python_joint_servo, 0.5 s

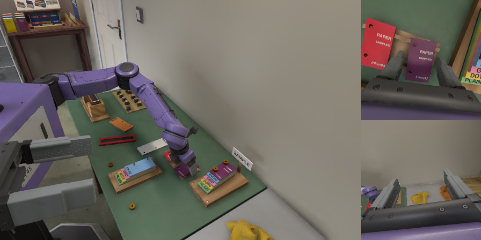R joints 115 99 117 133 78 57 0, 427 -296 489, 93 35 -7, 36 -91 20, 94. L joints 96 28 73 88 48 96 73, 588 140 29, 25 21 -95, 65 -76 0, 69. Torso joints 663. Base. Camera 541 -493 708, 1 81 -59, 100 1 4
right.servo_j([2.013, 1.736, 2.047, 2.327, 1.364, 0.996, 0.002])
right.gripper.move(0.094)
left.servo_j([1.683, 0.491, 1.280, 1.531, 0.841, 1.675, 1.278])
left.gripper.move(0.069)
torso.move(0.663)
base.move(0.000, 0.000, 0.000)

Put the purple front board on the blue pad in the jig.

left.servo_j([1.680, 0.490, 1.279, 1.530, 0.839, 1.672, 1.280])
left.gripper.move(0.050)
